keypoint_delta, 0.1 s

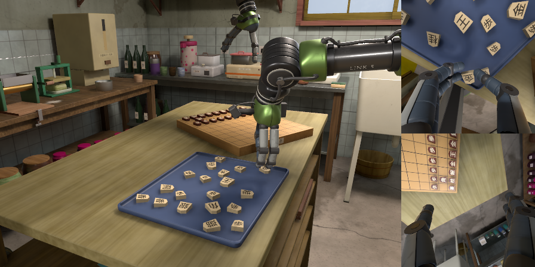R 148 99 1284, -21 96 16, -69 -26 67, 126, tips 0 -75 146, 12 74 147, -12 74 147. L 140 293 698, -3 100 0, -5 0 100, 18, tips 0 19 145, 12 -15 146, -12 -18 147. Base. Camera 349, 0 31 95, 100 1 0

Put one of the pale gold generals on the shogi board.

R500500500 L513495523506499490484500524t500498499i500500500m500504499 B500500500
